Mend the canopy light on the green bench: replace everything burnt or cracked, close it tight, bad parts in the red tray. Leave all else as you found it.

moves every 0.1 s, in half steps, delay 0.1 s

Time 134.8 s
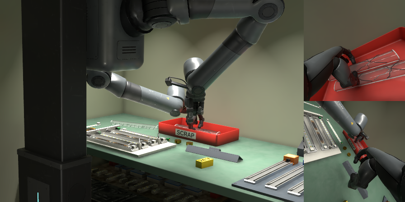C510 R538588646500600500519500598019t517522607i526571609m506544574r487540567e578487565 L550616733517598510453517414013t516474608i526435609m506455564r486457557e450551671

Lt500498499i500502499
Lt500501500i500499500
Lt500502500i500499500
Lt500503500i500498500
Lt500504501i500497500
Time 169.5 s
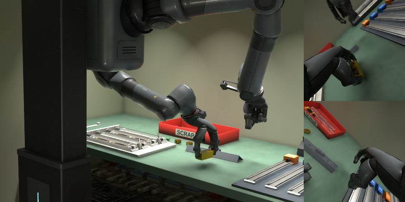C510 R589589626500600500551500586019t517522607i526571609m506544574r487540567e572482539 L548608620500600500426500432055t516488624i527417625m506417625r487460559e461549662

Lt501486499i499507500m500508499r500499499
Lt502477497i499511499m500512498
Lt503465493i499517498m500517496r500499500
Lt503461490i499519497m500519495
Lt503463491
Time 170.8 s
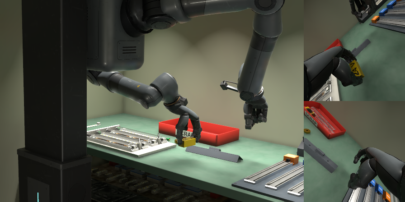C510 R589589626500600500551500586019t517522607i526571609m506544574r487540567e572482539 L531601634500600500427500431055t517489624i527418625m506418625r486457556e448549676

L404502574500496502500t502471495i499514499m500514497e400478560
L404502574t503463491i499518497m500518495e396468553
L406500575500496500500e393458547
L404500576t503465492m500518496e392448541
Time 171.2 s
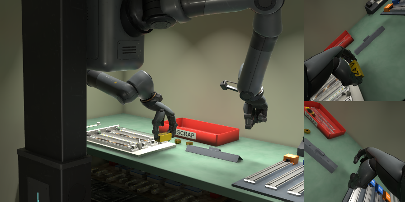C510 R589589626500600500551500586019t517522607i526571609m506544574r487540567e572482539 L510601650500600500429500430054t516488624i527418625m506418625r486457556e426544689

L404502574t503467493i499516498m500516496e393440531
L406500573500496502500t503472495i499514499m500514497e394432523
L406500575t502477496i499511499m500512498e398424511
L406500575502496500500t502481497i499509499m500510498e399416503
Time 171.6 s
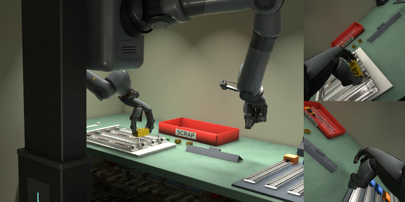C510 R588589627500600500551500586019t517522607i526571609m506544574r487540567e572482539 L490601666500600500431500428054t516488624i527418625m506418625r486457556e402531696

L406502575502496500500t502484498i499508499m500509498e406410494
L406502575500496500500t502485499i500507500m500508499e415406485
L404500574t502479497i499510499m500510498e426404476
L404500574500496500500t502474496i499512499m500512498e437402474
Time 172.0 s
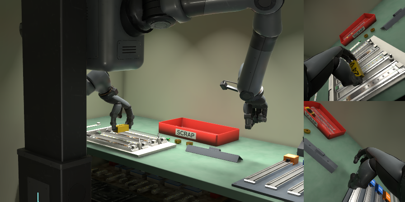C510 R588589626500600500551500586019t517522607i526571609m506544574r487540567e572482539 L469601682500600500432500426055t517489624i527418625m506418625r486457556e382512695

L406500575t502469494i499515498m500515496
L405500577500496500500t502468493m500516496
L406500575500496500500i499515498
L408504573500496500500t503469494
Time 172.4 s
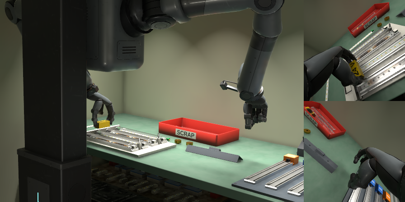C510 R589589626500600500551500586019t517522607i526571609m506544574r487540567e572482539 L449601698500600501434501425054t516488623i527418625m506418624r486457556e370492688

L426520557t503471495i499514499m500515497
L447534540500498502500t503475496i499512499m500513498
L473536521t502478497i499510499m500511498
L493530507t502481498i499509499m500510498
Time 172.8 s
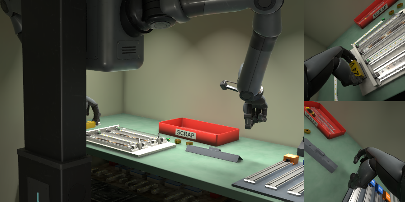C510 R588589626500600500551500586019t517522607i526571609m506544574r487540567e572482539 L434606709500600500435500424054t517489624i527418625m506418625r486457556e368486685

Lt502483498i500508499m500509498
L500504498
Lt502477497i499510499m500511498
Lt502472495i499513499m500514497
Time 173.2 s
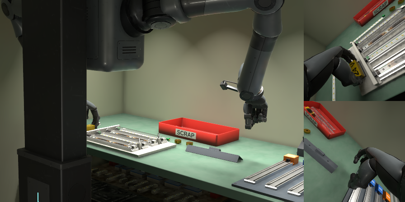C510 R589589626500600500551500586019t517522607i526571609m506544574r487540567e572482539 L434609709500600500435500424055t517489624i527418624m506418625r486457556e368489686

Lt502470494i499515498m500515496
Lm500515497
Li499514499
Lt502472495i499513499m500514497
Lt502475496i499512499m500513497
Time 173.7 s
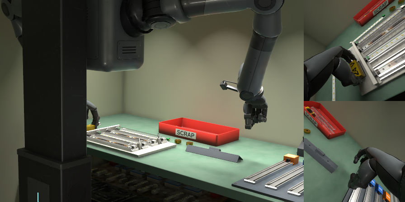C510 R589589626500600500551500586019t517522607i526571609m506544574r487540567e572482539 L434609709500600500435500424054t517488623i527418625m506418625r486457556e368489686

L502502502502502496500t502477497i499511499m500512498
L501504504507504495500t502479497m500511498
L501508504509504493500t502480497i499510499
L502510502507504493500
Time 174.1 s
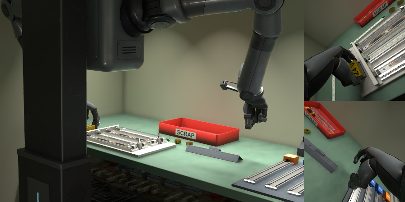C510 R589589626500600500551500586019t517522607i526571609m506544574r487540567e572482539 L434610710502600504434504425055t517489624i527418625m506418625r486457556e368490686

L500512500505504495500t502478497i499511499
L500512500t502475496i499512499m500513497
L500512502t502473496i499513499m500514497
L500508500
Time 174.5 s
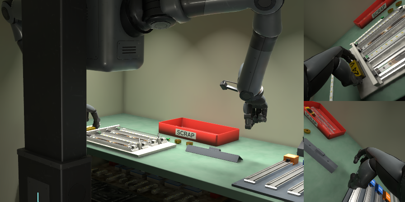C510 R588589626500600500551500586019t517522607i526571609m506544574r487540567e572482539 L435612710506600507432509427054t517489623i527418625m506418625r486457556e368493686

L500506500
hold
hold
L498506500t501480497i499510499m500510498
Lt500493500i500503500m500504500
